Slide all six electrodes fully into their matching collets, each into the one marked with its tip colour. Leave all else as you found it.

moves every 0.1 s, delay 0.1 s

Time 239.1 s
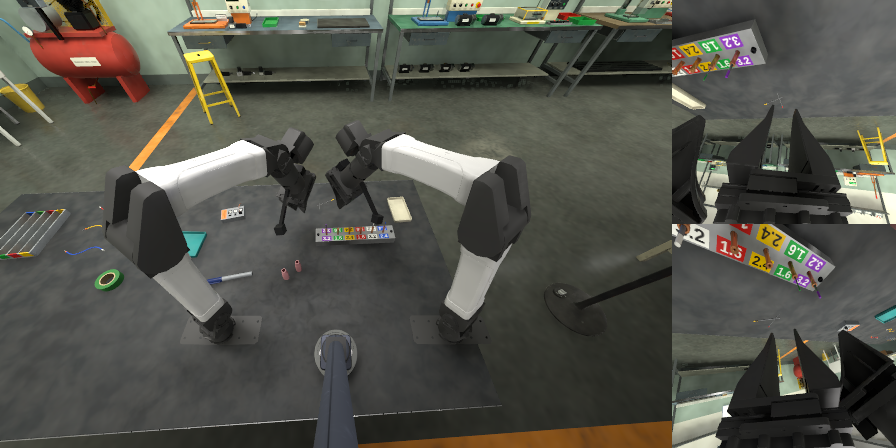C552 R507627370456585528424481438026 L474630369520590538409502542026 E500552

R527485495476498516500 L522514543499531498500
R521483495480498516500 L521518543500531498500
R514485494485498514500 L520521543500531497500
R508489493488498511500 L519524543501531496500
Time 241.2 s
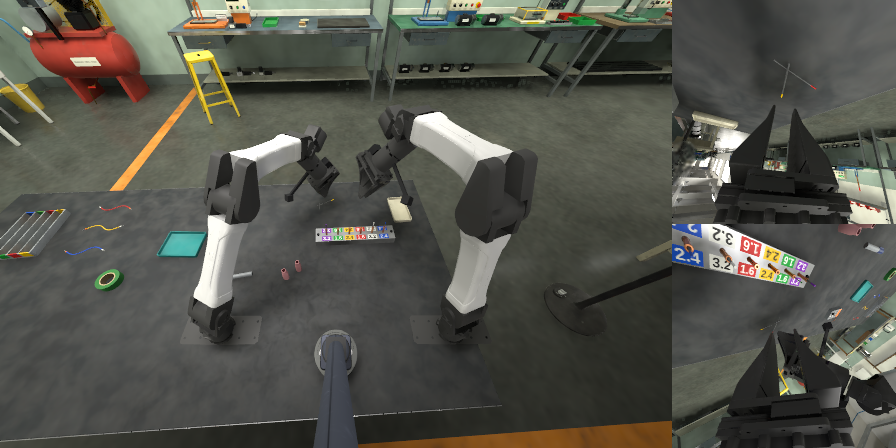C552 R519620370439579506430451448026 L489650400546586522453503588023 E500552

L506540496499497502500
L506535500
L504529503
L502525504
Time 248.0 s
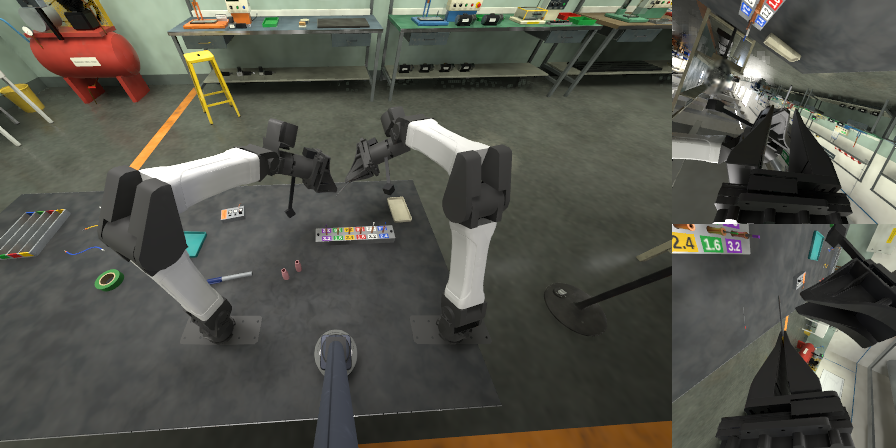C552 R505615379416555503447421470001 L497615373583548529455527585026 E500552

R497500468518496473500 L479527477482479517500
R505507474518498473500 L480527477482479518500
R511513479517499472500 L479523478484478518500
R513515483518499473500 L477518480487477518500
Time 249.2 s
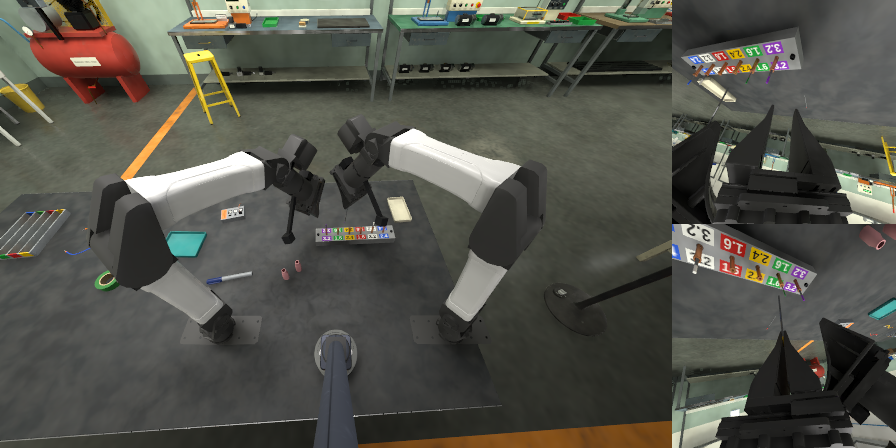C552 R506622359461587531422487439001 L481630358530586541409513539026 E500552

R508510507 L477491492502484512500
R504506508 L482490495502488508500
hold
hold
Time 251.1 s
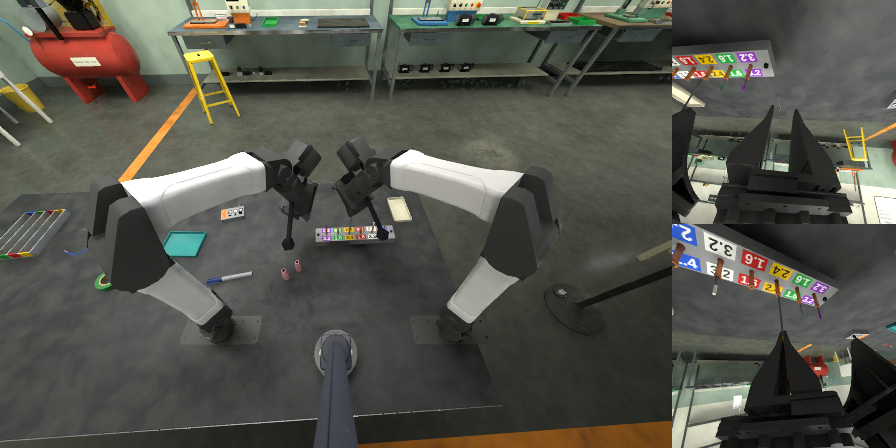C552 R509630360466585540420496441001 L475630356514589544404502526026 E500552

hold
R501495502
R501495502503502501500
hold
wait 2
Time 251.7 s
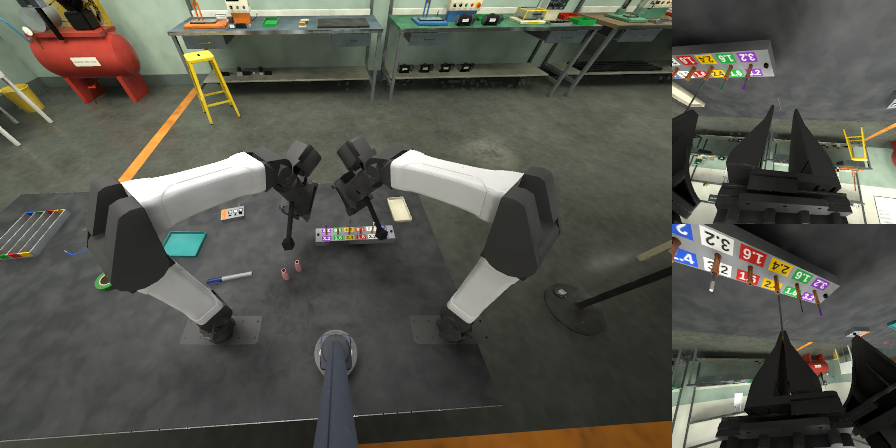C552 R509630360466585541419496441001 L475630356514589544404502526026 E500552

hold
R501502501501499499500
R501508501499498497500
R501514500498497496500
R501518501497497495500
R500518501497498496500
R499513502
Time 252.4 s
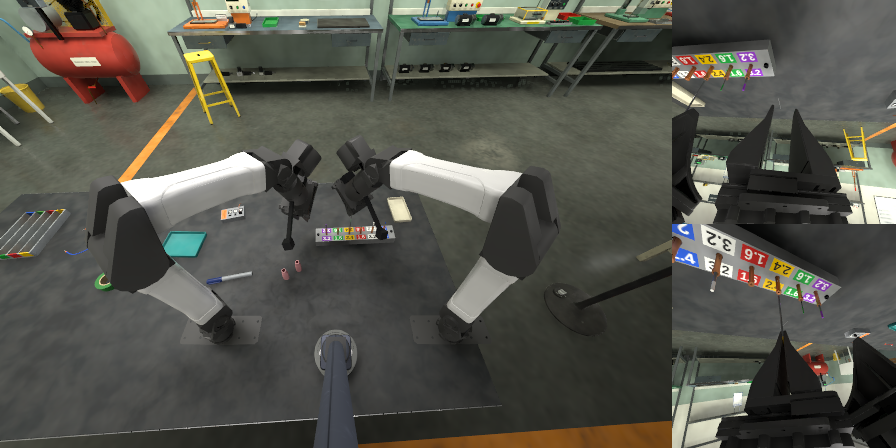C552 R509631361467586540420497440001 L475630356514589544404502526026 E500552

R498510502499499498500
R498510503499499499500
hold
hold
R497510503
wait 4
R499512500497501498500
R501513497495503498500
R502514496495502497500
R503514496495501497500
R502514496495501497500
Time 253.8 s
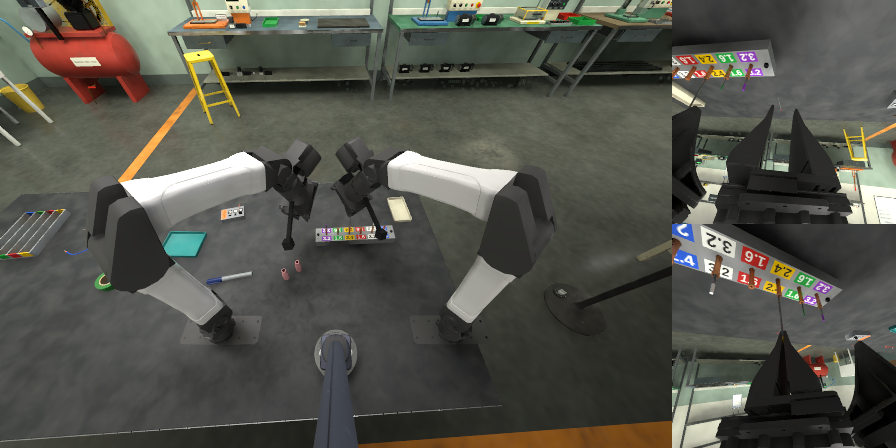C552 R509632361467586540420497440001 L475630356514589544404502526026 E500552

R502514495495502497500
hold
hold
R502514495495502498500
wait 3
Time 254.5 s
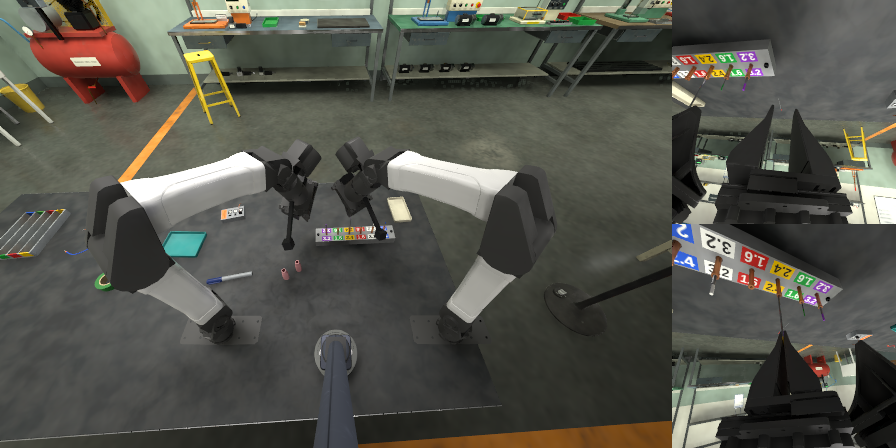C552 R509632361467586540419497441001 L475630356514589544404502526026 E500552

hold
R502501497499501500500
R501490499502500502500
R502488498502501503500
R502488496501502503500
hold
R502492496500502502500
hold
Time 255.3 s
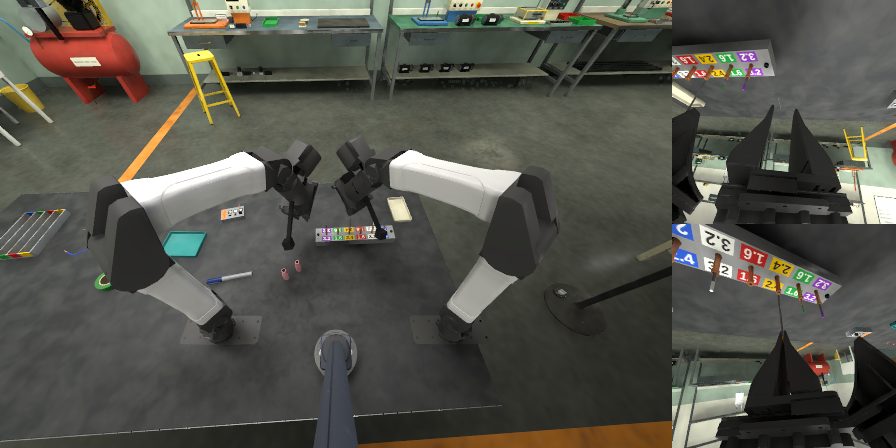C552 R509629361466585541419496442001 L475630356514589544404502526026 E500552

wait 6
R501503498498501500500
R500509499497501499500
R499515499496501498500
R499519499495501497500
R500519499
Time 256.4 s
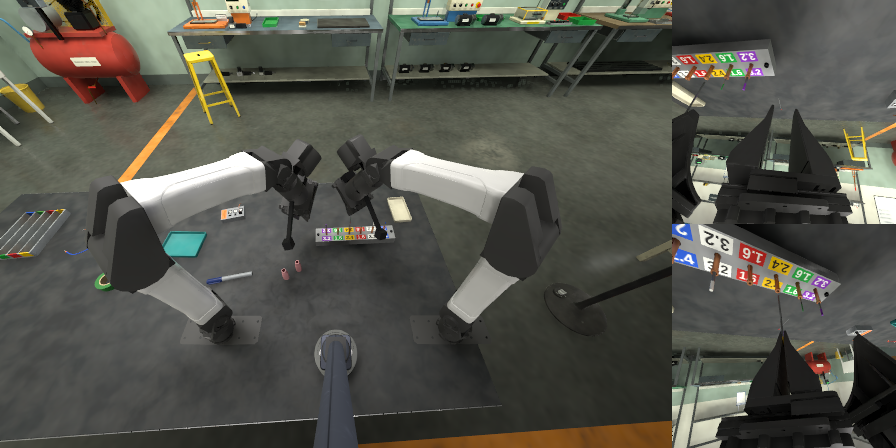C552 R509630361467585541418496442001 L475630356514589544404502526026 E500552

R500515499
hold
R500507499498501499500
hold
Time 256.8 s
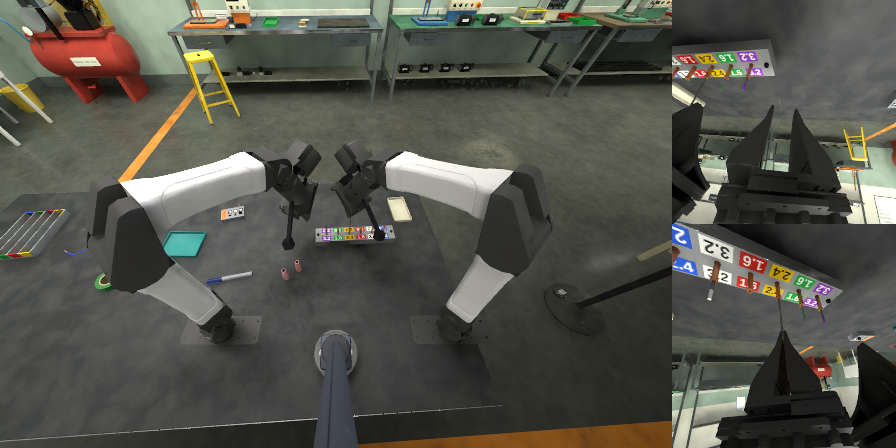C552 R509633361468586539418496442001 L475630356514589544404502526026 E500552

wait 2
R500509500499500499509
R500511500
R499515500499499500500
R499520499499498500500
R499524499
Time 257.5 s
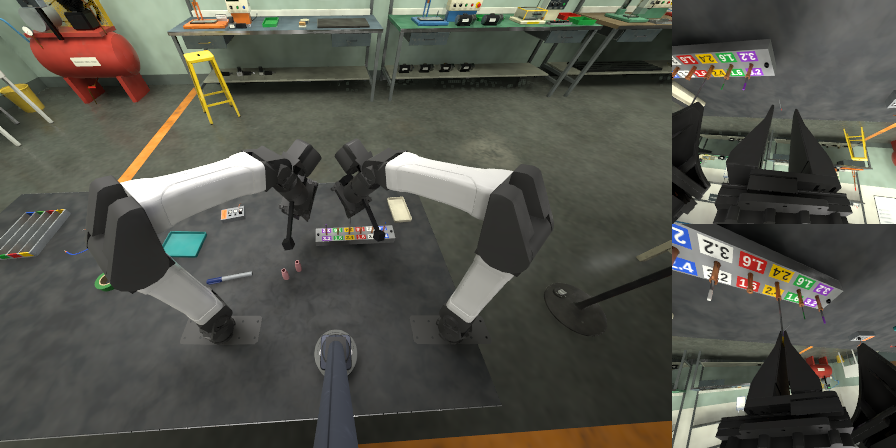C552 R509634361468586539418496442002 L475630356514589544404502526026 E500552

R498526499499497500500
R498527500
R498528499
R498525499
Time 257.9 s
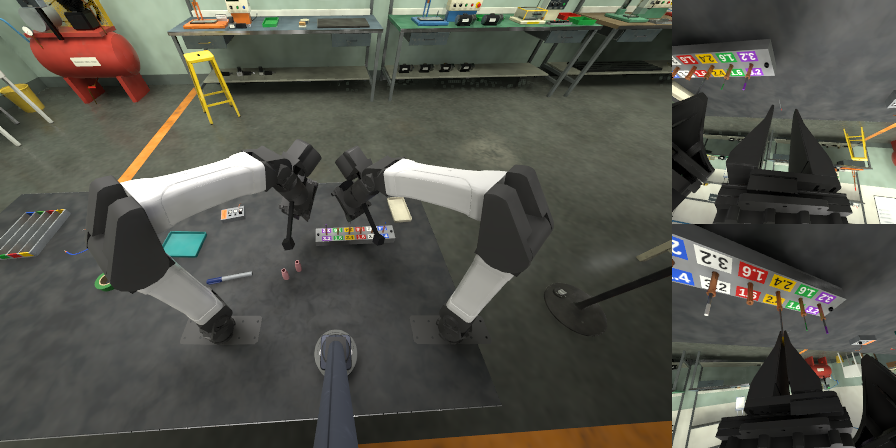C552 R509639360468586539419496442002 L475630356514589544404502526026 E500552

R498521499
hold
R498512500499498500513
hold
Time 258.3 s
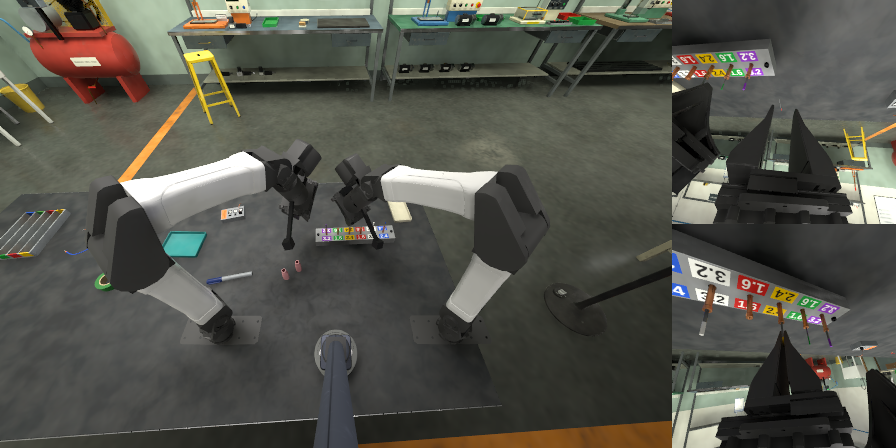C552 R508643360468586539419496441004 L475630356514589544404502526026 E500552

hold
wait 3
R499495499500499501500
R498482500501499502500
R499473500
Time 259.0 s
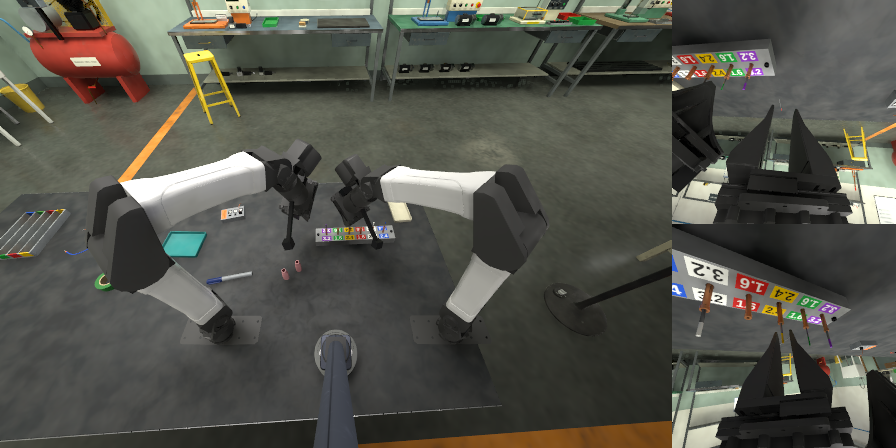C552 R508643361467586539419496441015 L475630356514589544404502526026 E500552

R499466501502499502511 L501491502502499499500
R501460503502499503500 L502493507499498499500
R505459504500500504500 L504495513497497499500
R514462508494501505500 L508495522495496500500
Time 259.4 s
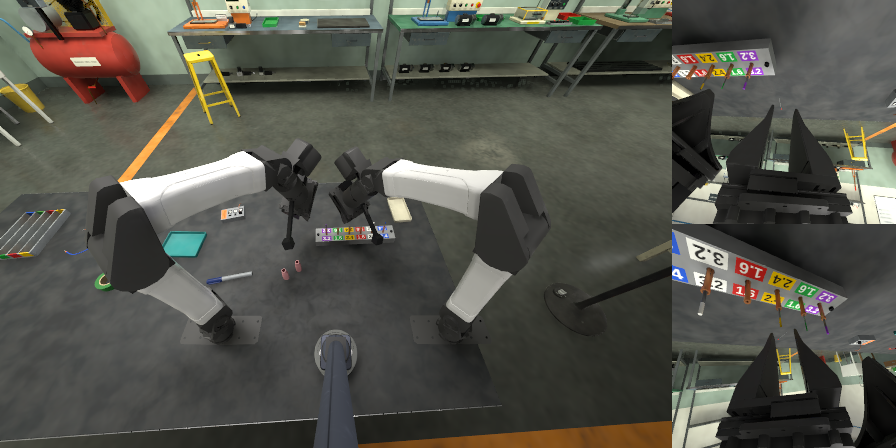C552 R508635362466585540420495441026 L475628357514589544403502526026 E500552

R523464513488503506500 L512498529494495500500
R531462516484504509500 L512500531493494501500
R534463514481504512500 L511500530492494501500
R534469506479502514500 L509501529492494501500
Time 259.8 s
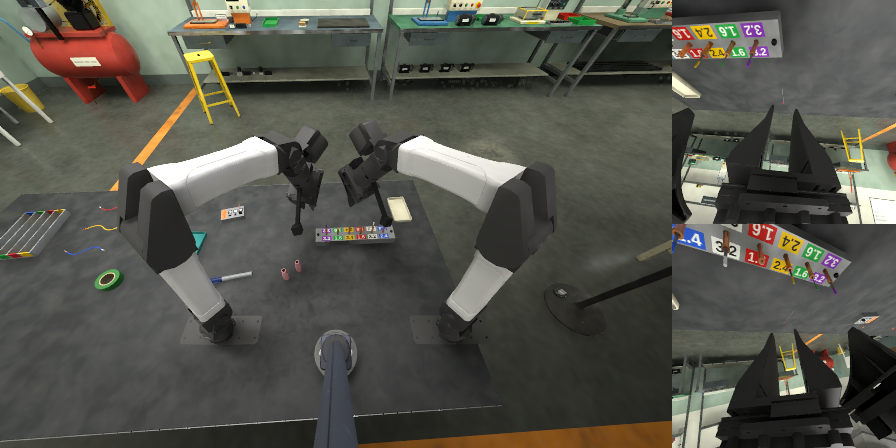C552 R515622370461584538416485447026 L480627367512590542402503522026 E500552

R531473498479501515500 L508503527492494501500
R526476493481500515500 L506507525492494501500
R519478491484499514500 L505510524491494501500
R512483491488498511500 L504512523491494501500
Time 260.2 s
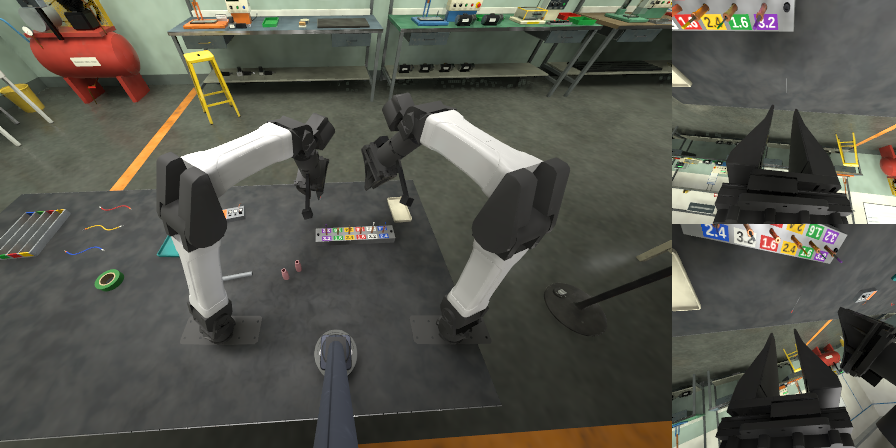C552 R526613373451582529417467455026 L483627377510592539401503517026 E500552

R507489491490498509500 L503514524491494501500
R502494492 L501516522491494501500
L500519521491494501500
L499521519491494501500
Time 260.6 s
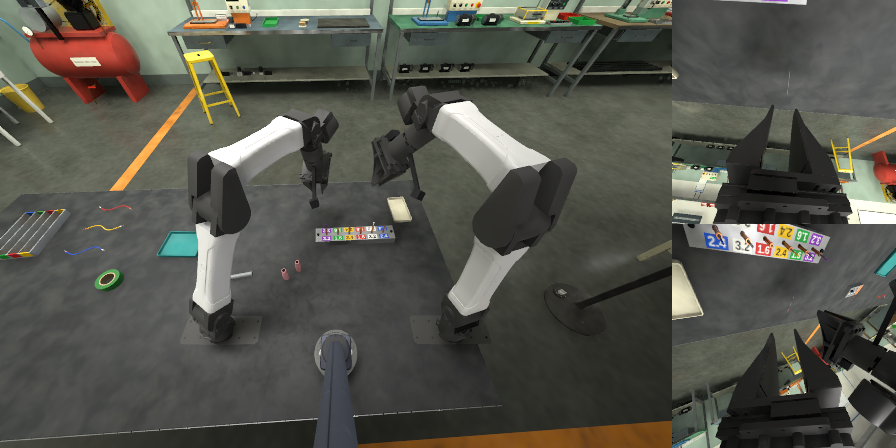C552 R528610371446581524420459457026 L485630386508593535401504512026 E500552

L498522518491494501500
L497524517491493501500
L495526516491493501500
L493529515491493501500
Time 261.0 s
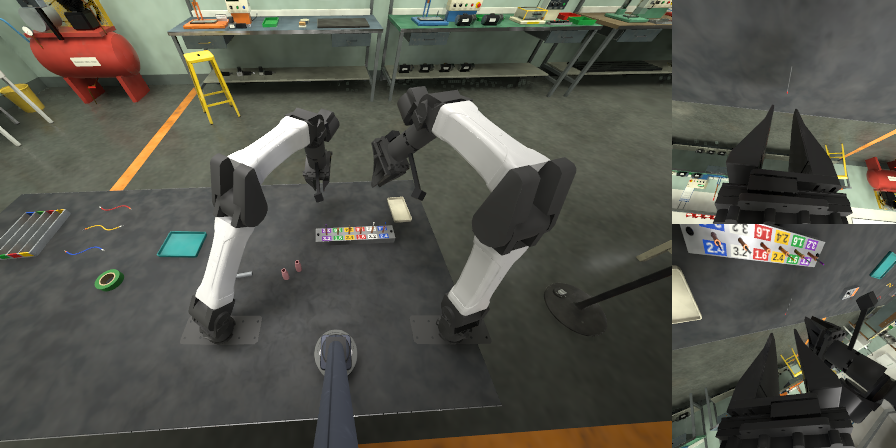C552 R528610371446581522420458457026 L485635393506595531400504506026 E500552

L491534514490493501500
L491540512491494501500
L493541510492494501500
L496525506496496500500
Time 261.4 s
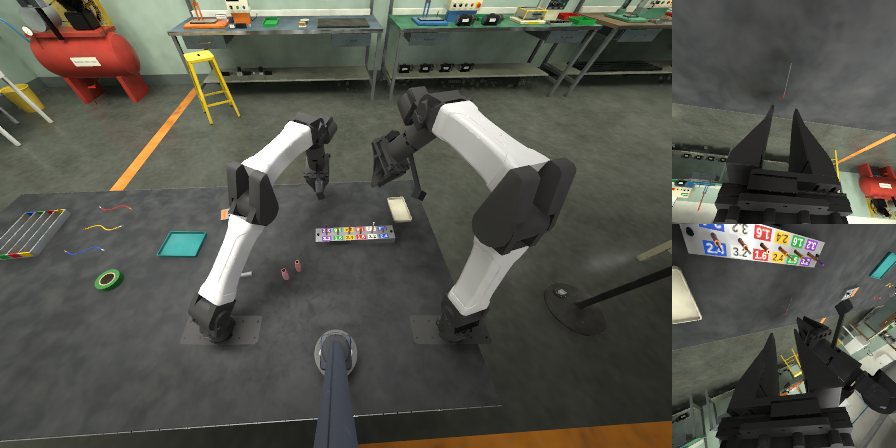C552 R528610371445581522420458457026 L483644398503596526400503501026 E500552

L500504505500497498500
L503491505503498496500
hold
hold
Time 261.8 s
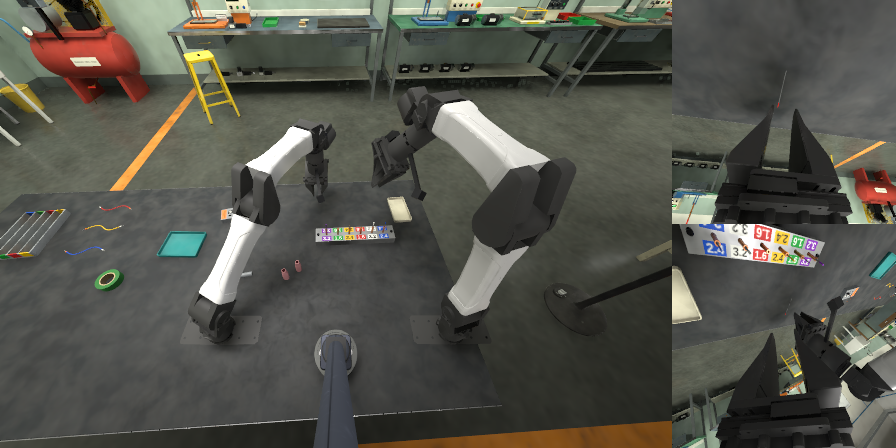C552 R528610371445581522420458457026 L483647399503597525400503499026 E500552

L502489503503499497500
hold
hold
hold
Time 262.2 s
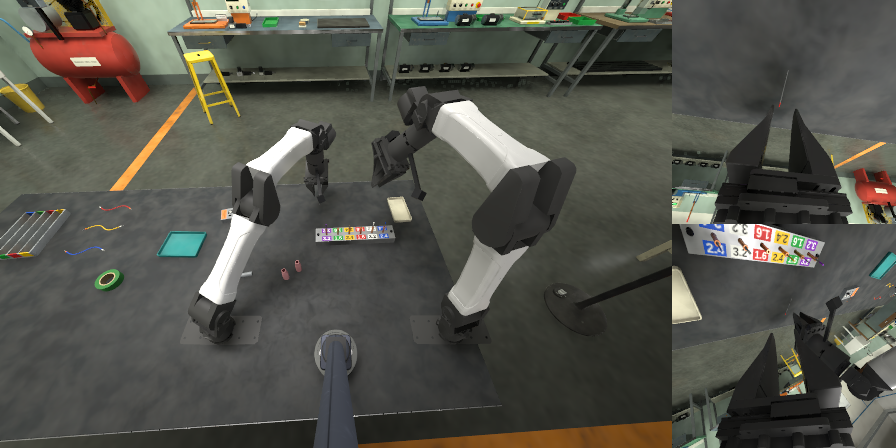C552 R528610371445581522420458457026 L483647399503597525400503499026 E500552

hold
L503493502503500498490
L505499502
L506510501504500499500
L507518502504500500500
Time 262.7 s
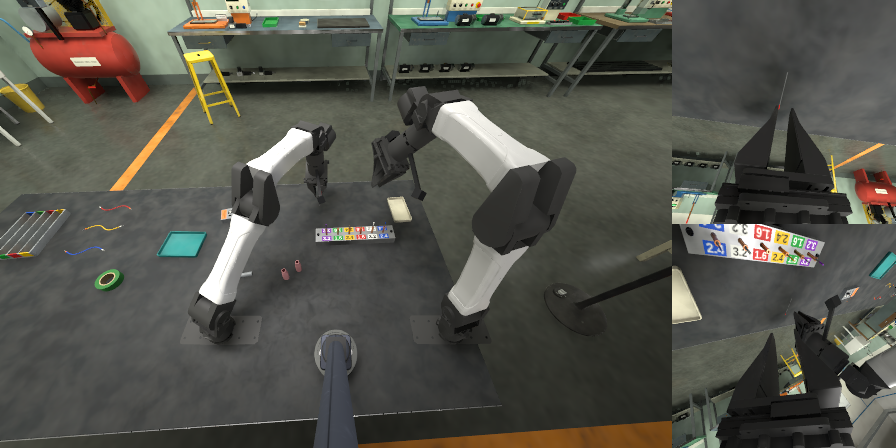C552 R528610371445581522420458457026 L483650398502597524400503500016 E500552

L507520504505500499500
L509518508
L509513509507500498500
L507506509
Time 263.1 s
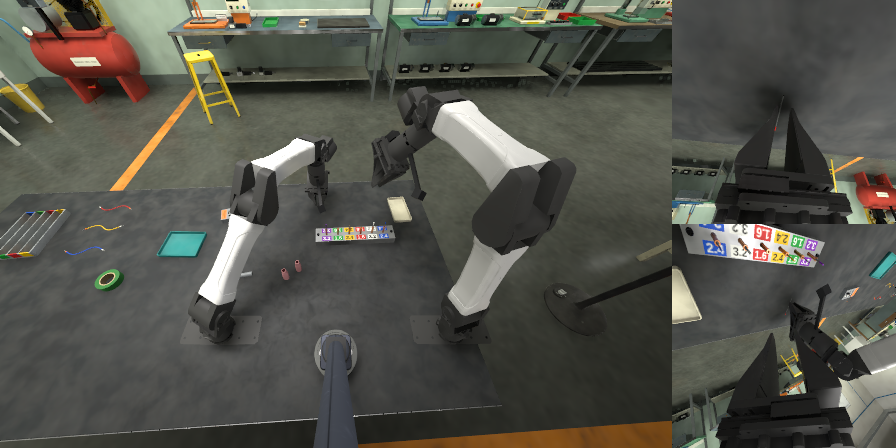C552 R528610371445581522420458457026 L483659397501598522400501500016 E500552

L507504509
hold
hold
L507503509505500499497
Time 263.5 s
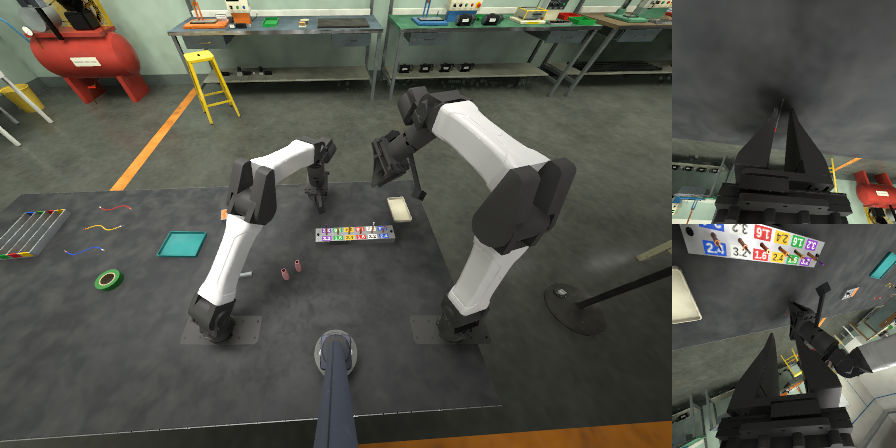C552 R528610371445581522420458457026 L483659397502597524400502500016 E500552

hold
hold
L506503508504499499497
hold
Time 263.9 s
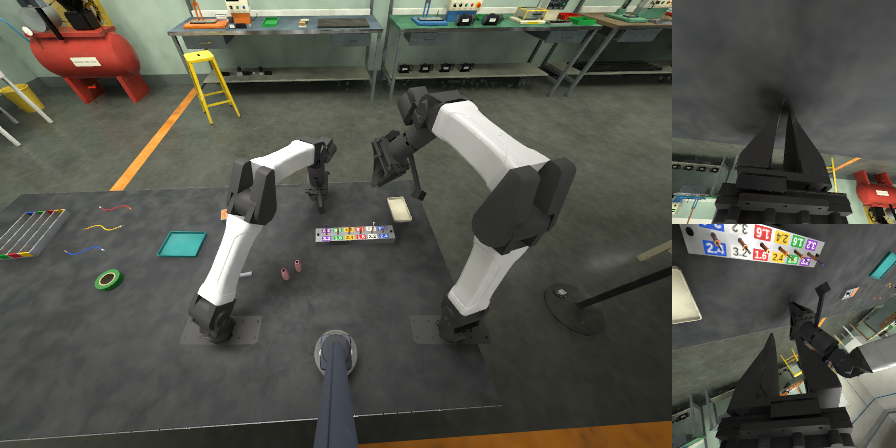C552 R528610371445581522420458457026 L484659398503597525400503500010 E500552

L503504505502499500497
hold
L502504502501500501497
hold
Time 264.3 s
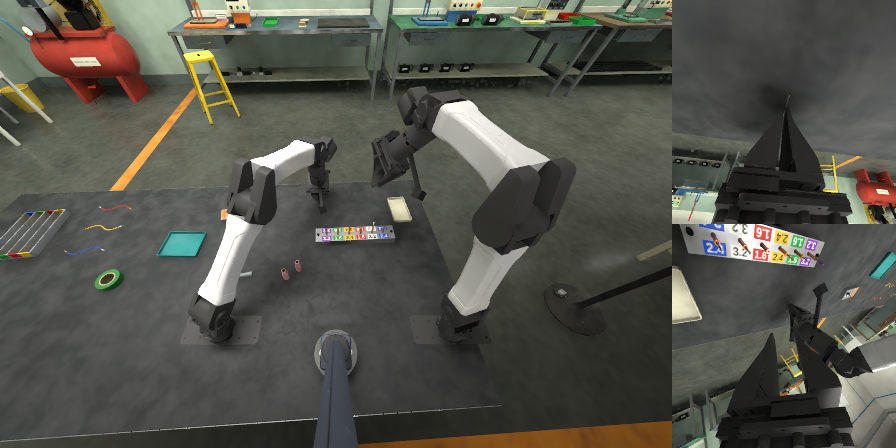C552 R528610371445581522420458457026 L485659398503596526400503500000 E500552

hold
L502493502
L502484501502499500500
L502484501500499501500
L501488500498500502500
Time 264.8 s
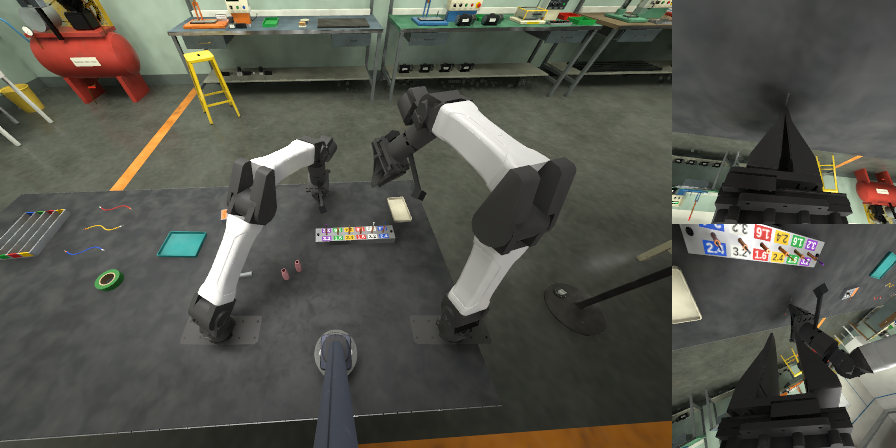C552 R528610371445581522420458457026 L485657399504596527400504500000 E500552

L500485498498501503500
L500481497498503503500
L501469495502506504500
L505455496509510503500
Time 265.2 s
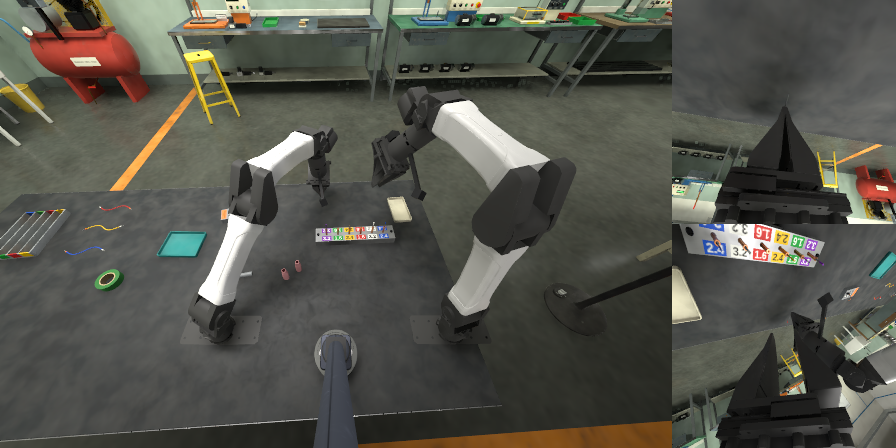C552 R528610371445581522420458457026 L486649401505595530400505501000 E500552

L510450497515515504500
L513449495519518505500
L516448497523520505500
L517452502525519504500
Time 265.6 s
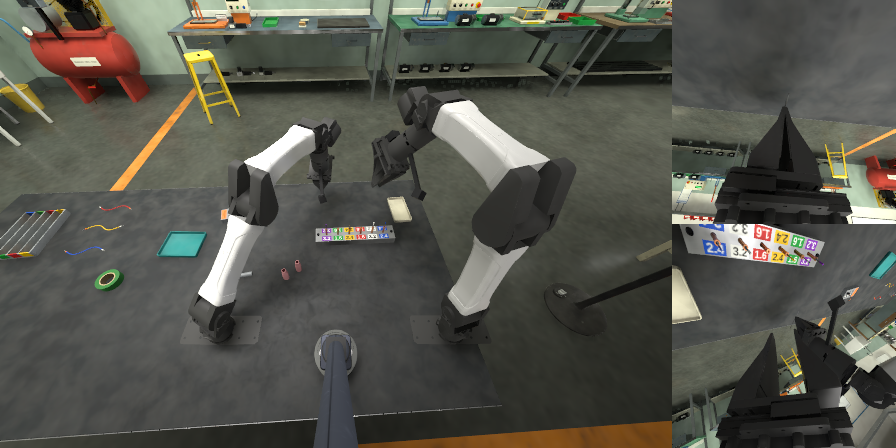C552 R528610371445581522420458457026 L488640398505593537401501513000 E500552

L515459504526518503500
L513466505525516503500
L510470504524515504500
L510468503524514504500
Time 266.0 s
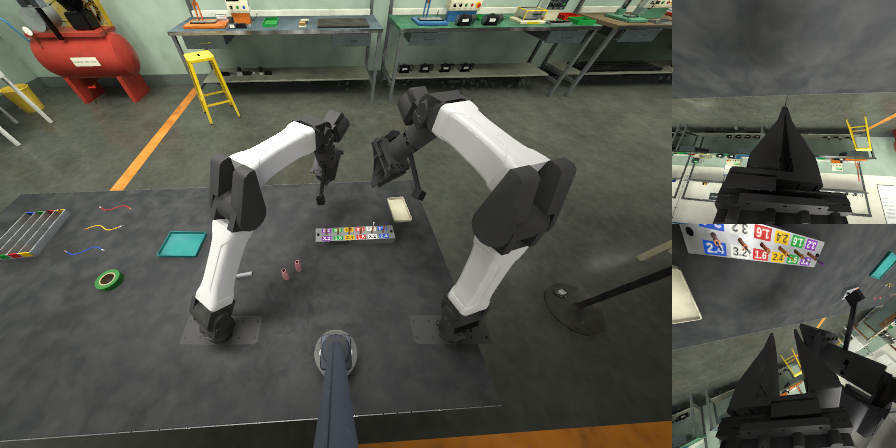C552 R528610371445581522420458457026 L492631395510585552404494529000 E500552

L510465502525514503500
R498500501 L509464499526513503500
R492497502497500503500 L507464497525512502500
R491496502 L505469500
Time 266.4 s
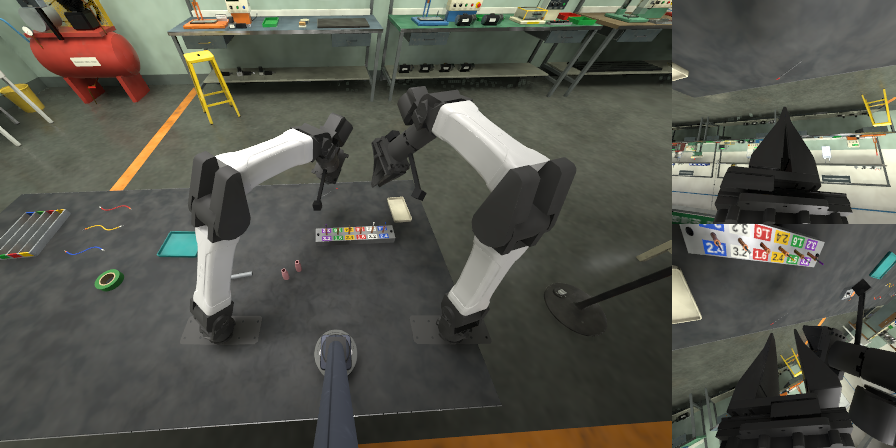C552 R528610371445581522420458457026 L494626393515576564410484540000 E500552

R491496502 L504475504515505500500
hold
hold
hold
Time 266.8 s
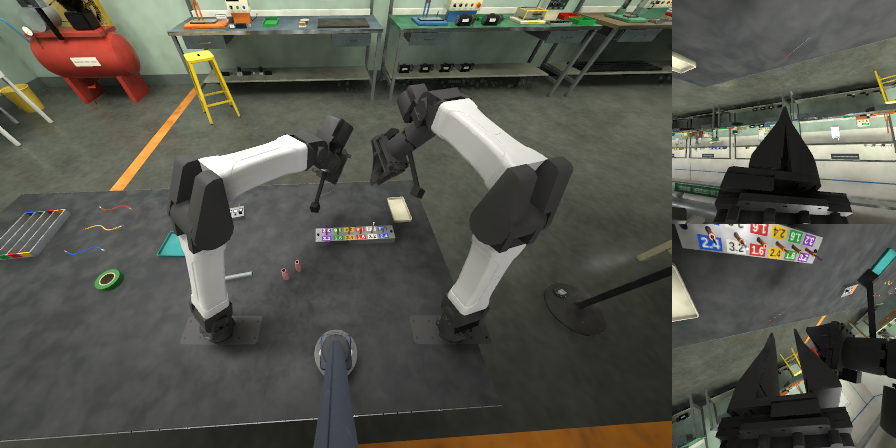C552 R526609372444580522421457457026 L495621393518568571412479542000 E500552

hold
R500500500500500500500 L500500500500500500500
hold
hold
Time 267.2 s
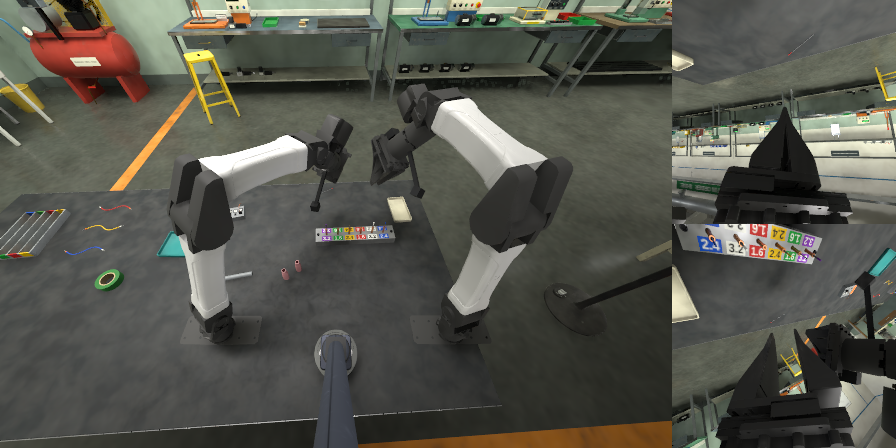C552 R527609371444580522421457457026 L495621393518567572412479542000 E500552

hold
hold
hold
hold
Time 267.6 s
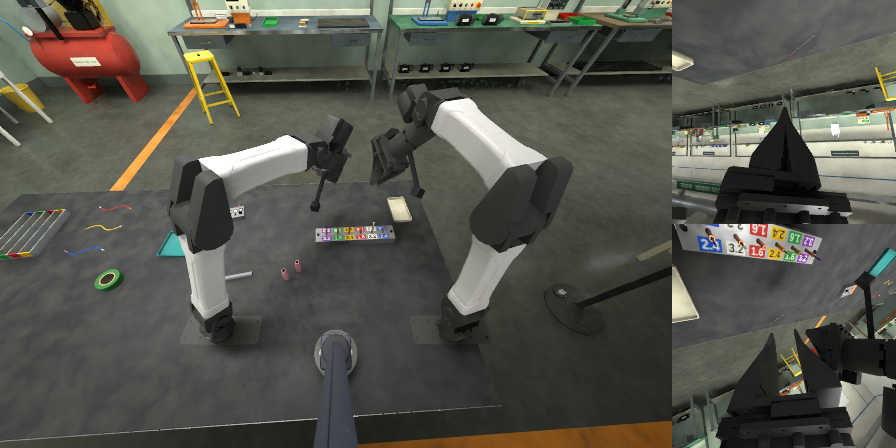C552 R527609371445580522421457458026 L495621393518567572412479542000 E500552

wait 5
R500500500
hold
hold
L498505506497503501526
L496511512494506502500
L497517520491510503500
L497524527488514504500
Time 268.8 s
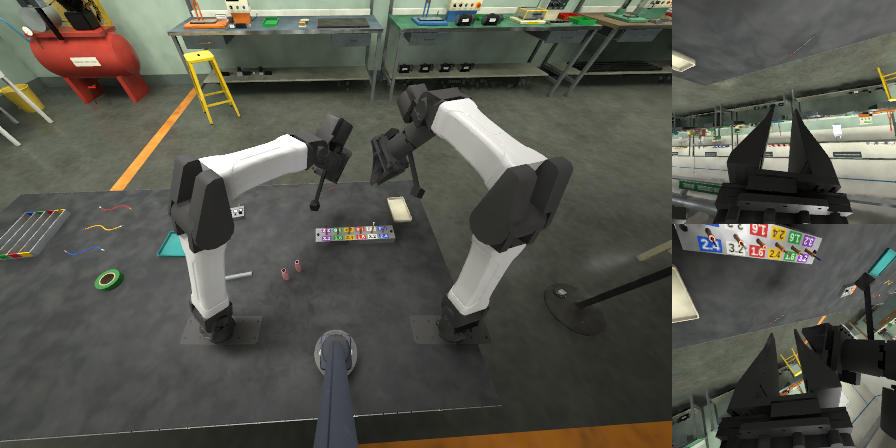C552 R527609371445580522421457458026 L495622396520569570413480545026 E500552

L495530527486517504500
L495535523484520504500
L494536519484521503500
L493535518484522501500
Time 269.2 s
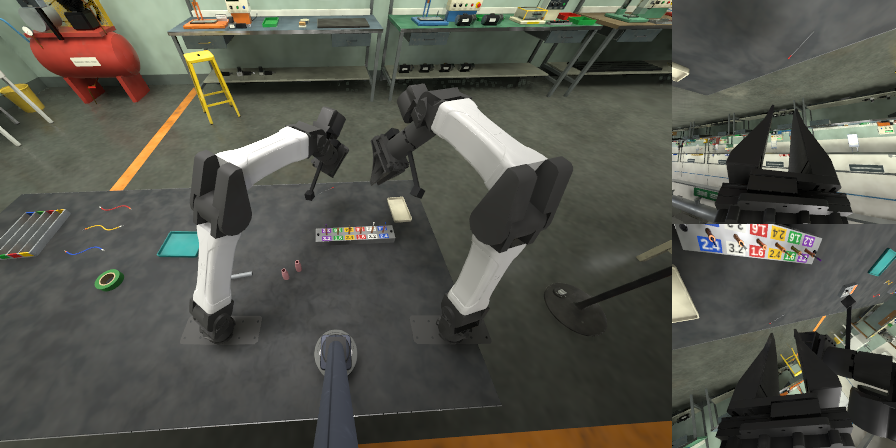C552 R527609371445580522421457458026 L493628406526576560420483557026 E500552

L492534516485522499500
L490534515485522498500
L488535513486522496500
L487536511487522495500
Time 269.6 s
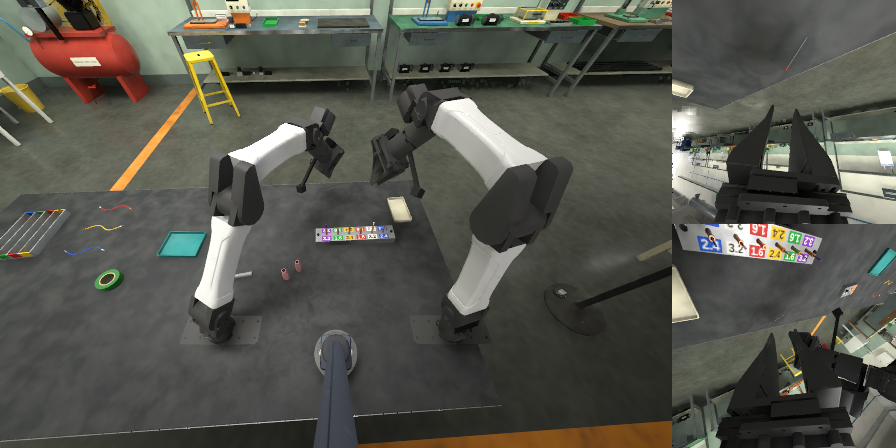C552 R527609371445580522421457458026 L490636413536581547430490571026 E500552

L488538507488520494500
L491535503490518494500
L497520501495514494500
L502502500500510495500
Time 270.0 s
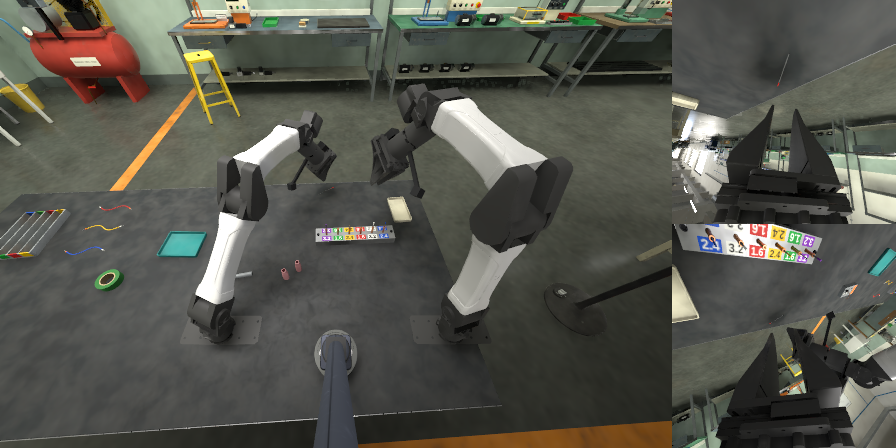C552 R527609371445580522421457458026 L486645417546582533442500581026 E500552

L505492500
hold
hold
L504492501
